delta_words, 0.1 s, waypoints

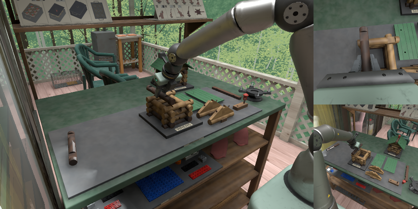R 16 346 808, -27 86 43, 83 -1 55, 26. Camera 504, 0 44 90, 100 0 0

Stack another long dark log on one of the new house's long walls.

R right 2 down 10 tipaway 0 close 10
